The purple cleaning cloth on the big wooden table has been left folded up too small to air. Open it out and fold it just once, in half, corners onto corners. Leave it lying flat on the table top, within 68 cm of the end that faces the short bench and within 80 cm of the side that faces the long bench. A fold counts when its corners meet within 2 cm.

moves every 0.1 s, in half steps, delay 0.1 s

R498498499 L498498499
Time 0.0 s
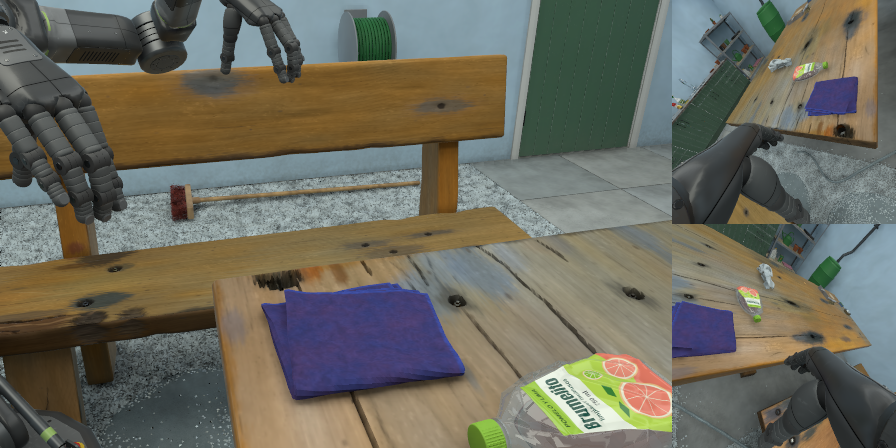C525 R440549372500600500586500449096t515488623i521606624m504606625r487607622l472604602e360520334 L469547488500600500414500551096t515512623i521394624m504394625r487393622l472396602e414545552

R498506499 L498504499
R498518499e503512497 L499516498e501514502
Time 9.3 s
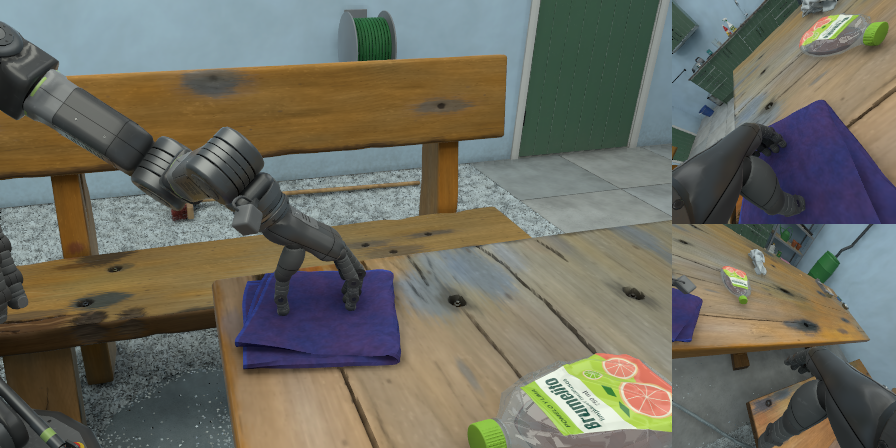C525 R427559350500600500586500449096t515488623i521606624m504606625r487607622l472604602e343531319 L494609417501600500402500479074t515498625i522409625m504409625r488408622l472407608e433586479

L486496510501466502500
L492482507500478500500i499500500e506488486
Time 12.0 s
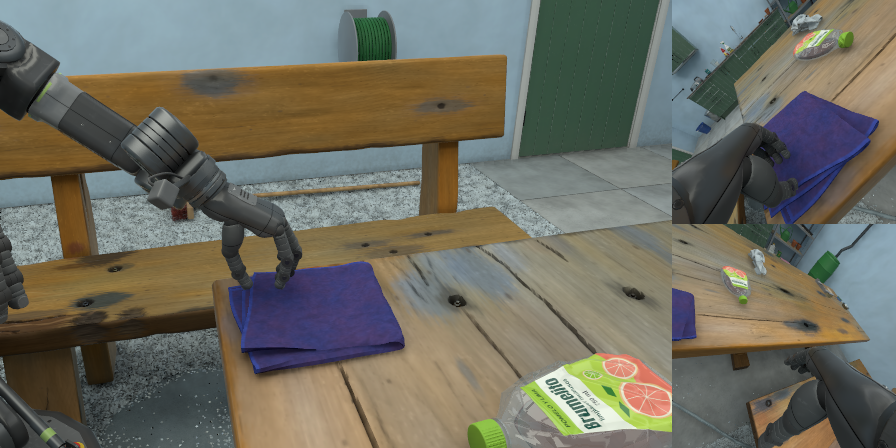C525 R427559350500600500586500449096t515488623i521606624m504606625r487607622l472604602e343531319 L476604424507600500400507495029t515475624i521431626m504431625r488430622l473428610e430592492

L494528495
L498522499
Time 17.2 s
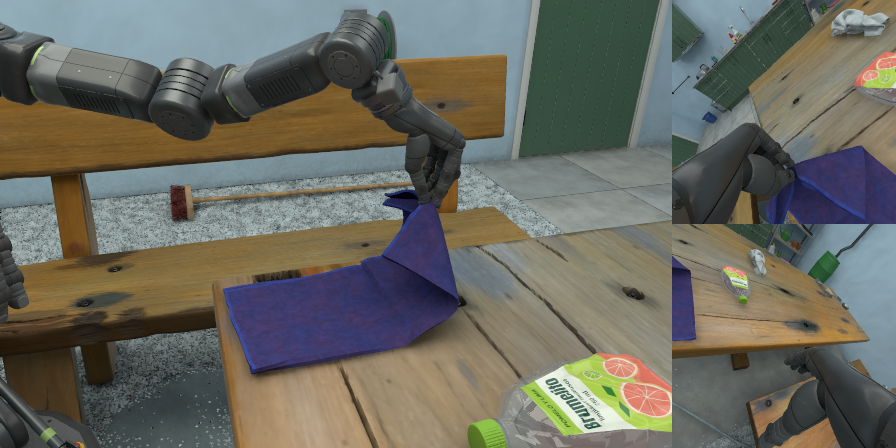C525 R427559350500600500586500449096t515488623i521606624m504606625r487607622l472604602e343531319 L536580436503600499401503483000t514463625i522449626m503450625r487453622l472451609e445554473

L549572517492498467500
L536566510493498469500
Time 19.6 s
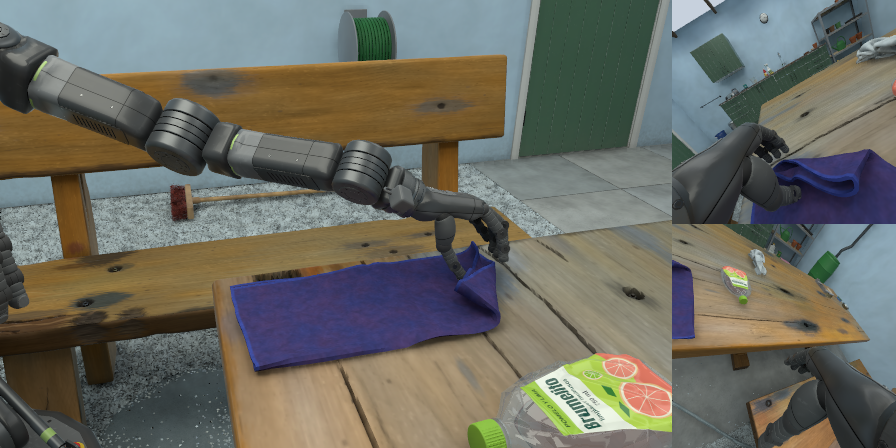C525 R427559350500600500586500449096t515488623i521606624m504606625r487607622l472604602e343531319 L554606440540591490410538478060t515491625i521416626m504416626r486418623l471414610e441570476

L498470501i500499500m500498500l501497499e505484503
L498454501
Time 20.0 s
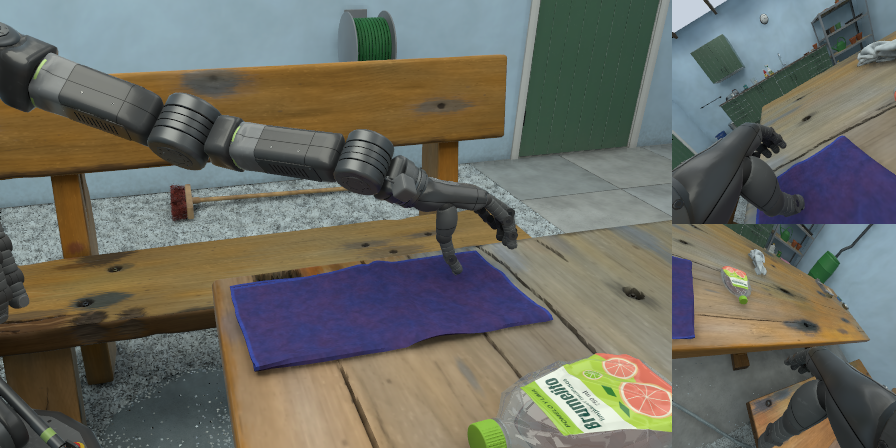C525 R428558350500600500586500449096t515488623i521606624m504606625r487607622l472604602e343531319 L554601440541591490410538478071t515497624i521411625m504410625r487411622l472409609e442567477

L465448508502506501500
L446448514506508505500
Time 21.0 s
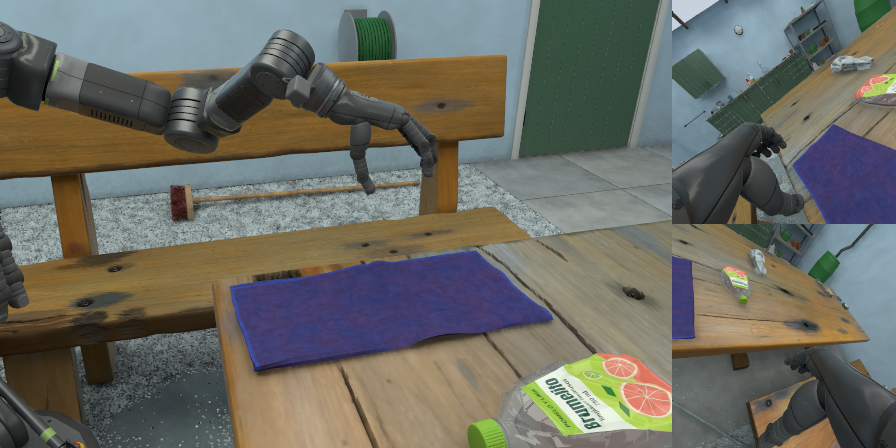C525 R427559350500600500586500449096t515488623i521606624m504606625r487607622l472604602e343531319 L521575448530595492405530500070t515496624i521411625m504411626r487410622l472409609e439572508

L437462514506510507500
L459474508504506505500
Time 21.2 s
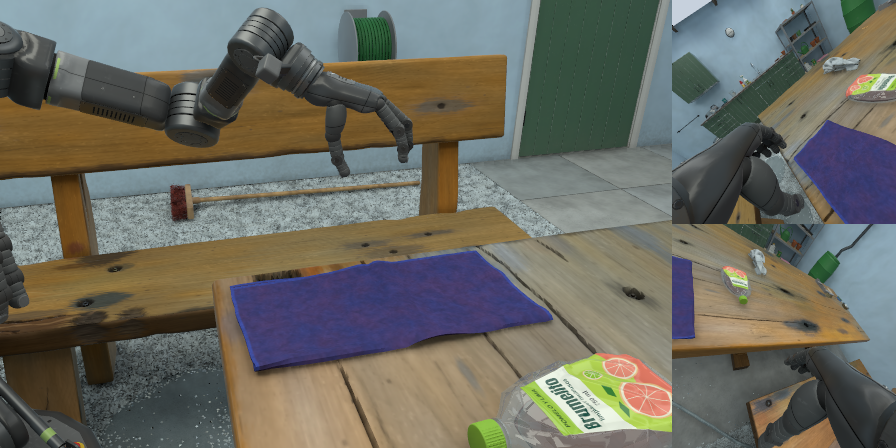C525 R427559350500600500586500449096t515488623i521606624m504606625r487607622l472604602e343531319 L512570450527596493404528505070t515496624i521411625m504411626r487410622l472409609e438570512

L480486502
hold
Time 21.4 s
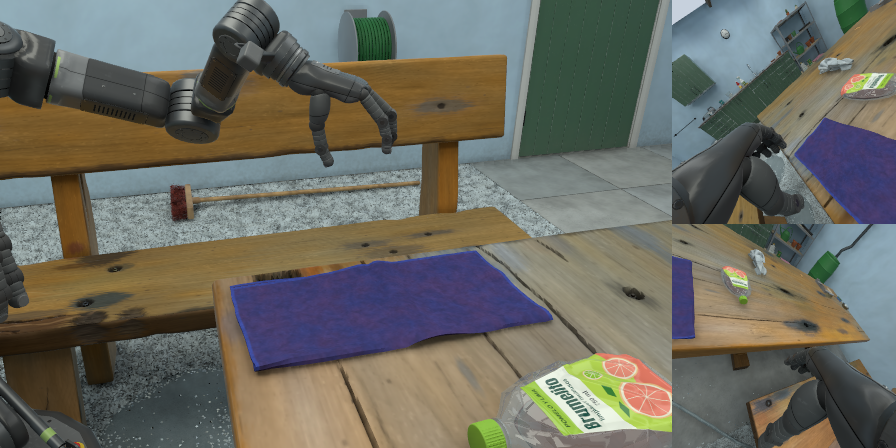C525 R427558350500600500586500449096t515488623i521606624m504606625r487607622l472604602e343531319 L508567451526596494404526508070t515496624i521411625m504411626r487410622l472409609e438569514

hold
hold
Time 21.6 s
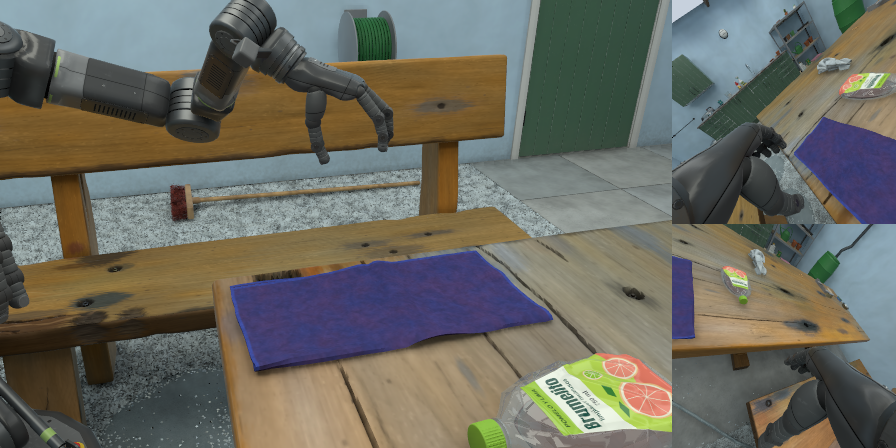C525 R428559350500600500586500449096t515488623i521606624m504606625r487607622l472604602e343531319 L507567451525597494404526508070t515496624i521411625m504411626r487410622l472409609e438569514

hold
hold
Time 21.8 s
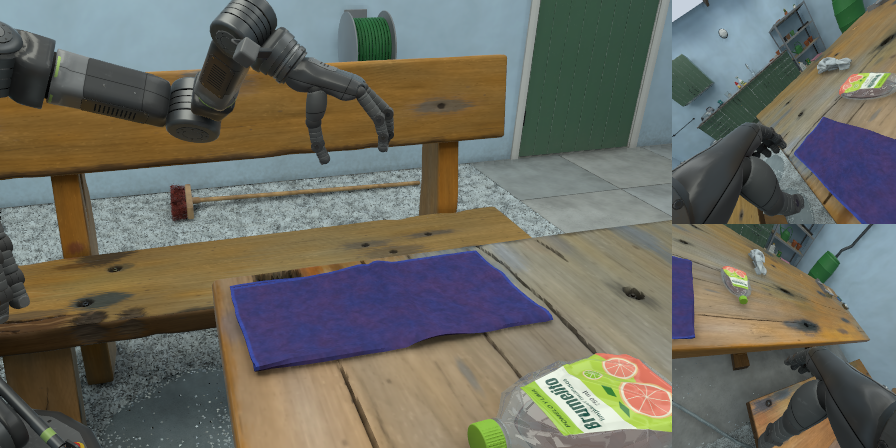C525 R428559350500600500586500449096t515488623i521606624m504606625r487607622l472604602e343531319 L507567451525597494404525508070t515496624i521411625m504411626r487410622l472409609e438569514

hold
hold
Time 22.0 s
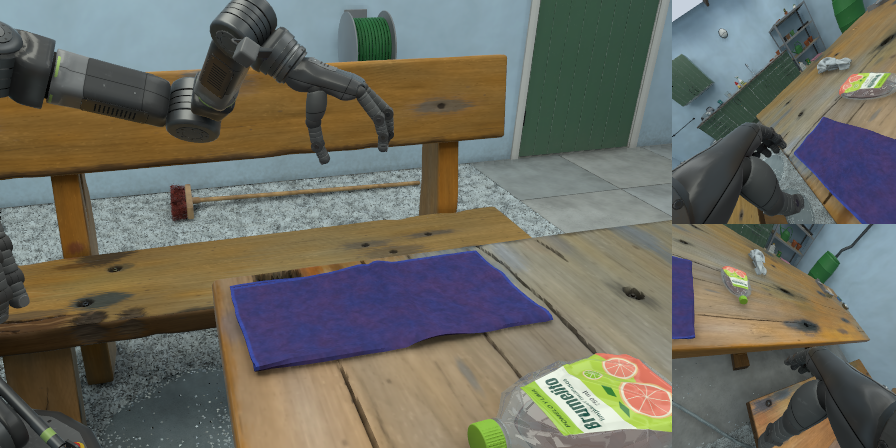C525 R427559350500600500586500449096t515488623i521606624m504606625r487607622l472604602e343531319 L507567451525597494404525508070t515496624i521411625m504411626r487410622l472409609e438569514

hold
hold
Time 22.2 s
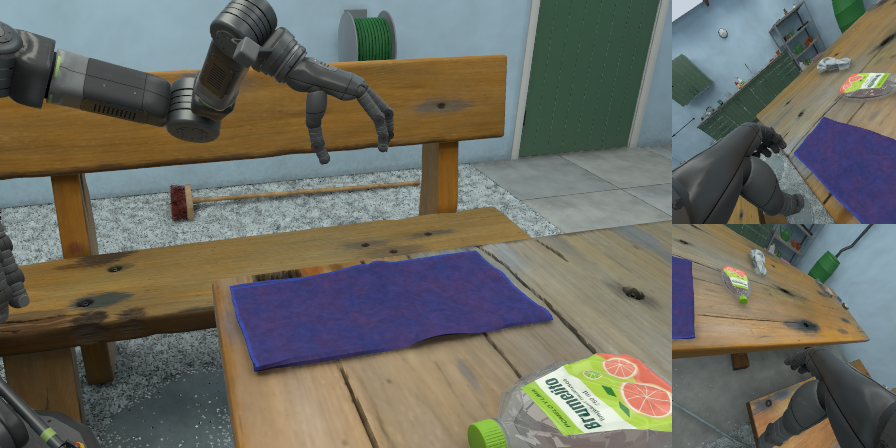C525 R427559350500600500586500449096t515488623i521606624m504606625r487607622l472604602e343531319 L507567451525597494404525508070t515496624i521411625m504411626r487410622l472409609e438569514

done
